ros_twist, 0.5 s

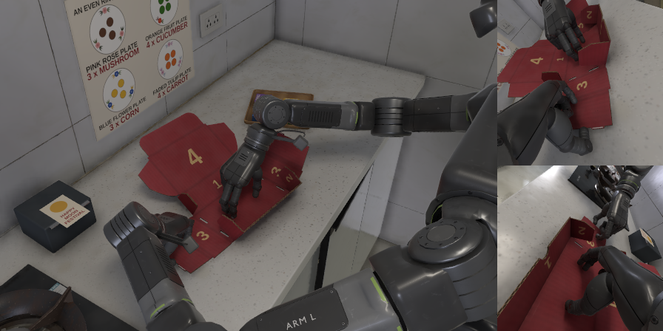R 497 1 17, 2 0 -100, 12 99 0, 68, tips 15 5 124, 24 91 125, 6 86 125, -10 40 66, -22 39 59. L 526 198 -2, 2 -7 -100, -25 97 -7, 30, tips 16 -16 107, 16 -78 107, 6 -44 74, -10 -40 66, -21 -39 60. Base. Camera 14 676 777, 45 -65 -62, -82 -57 0

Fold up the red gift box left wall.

right_twist: {linear: {x: 0.000, y: 0.001, z: 0.000}, angular: {x: 0.00, y: 0.00, z: 0.00}}
right_gripper: {position: 0.050}
right_thumb: {thumb_x: 0.001, thumb_y: 0.006, thumb_z: 0.001}
right_index: {index_x: 0.001, index_y: -0.007, index_z: 0.000}
right_middle: {middle_x: 0.000, middle_y: 0.000, middle_z: 0.000}
right_ring: {ring_x: 0.000, ring_y: 0.000, ring_z: 0.000}
right_little: {little_x: 0.000, little_y: 0.000, little_z: 0.000}
left_twist: {linear: {x: 0.002, y: -0.003, z: 0.029}, angular: {x: -0.46, y: -0.12, z: 0.00}}
left_gripper: {position: 0.031}
left_thumb: {thumb_x: 0.000, thumb_y: 0.000, thumb_z: 0.000}
left_index: {index_x: 0.000, index_y: 0.000, index_z: 0.000}
left_middle: {middle_x: 0.000, middle_y: 0.000, middle_z: 0.000}
left_ring: {ring_x: 0.000, ring_y: 0.000, ring_z: 0.000}
left_little: {little_x: 0.000, little_y: 0.000, little_z: 0.000}
cmd_vel: {linear: {x: 0.000, y: 0.000}, angular: {z: 0.000}}
